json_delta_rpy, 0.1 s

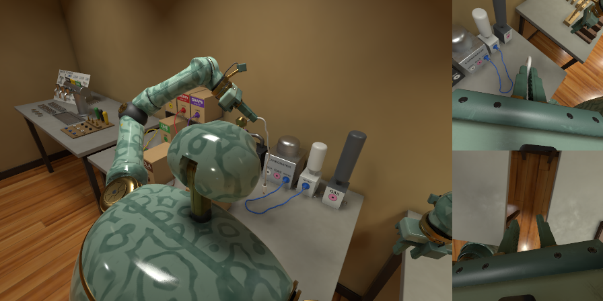R 493 -378 225, 24 9 -97, 35 -94 1, 30. L 502 124 460, 39 -66 -64, -86 -51 1, 5. Base. Camera -96 -201 732, 70 50 -51, 60 -80 4

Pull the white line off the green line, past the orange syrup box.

{"left": {"grip": 0.00}}
